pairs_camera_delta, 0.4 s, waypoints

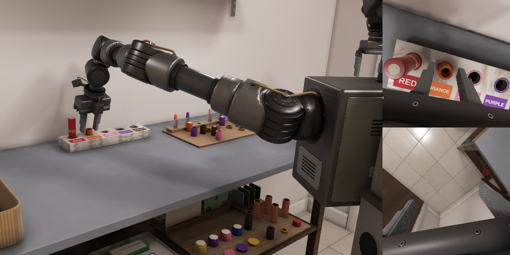R 678 -203 1478, -5 96 29, -98 1 -18, 110. L -350 1 1346, -25 85 47, 73 -16 67, 38. Base. Camera 460, 5 -96 -29

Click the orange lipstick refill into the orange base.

R: position x=+0 y=+0 z=+0 | L: position x=+58 y=-50 z=+18 rotation rx=+1.2 ry=-0.3 rz=+0.9 grip=-3 | base forward=+0 left=+0 turn_left=+0.0
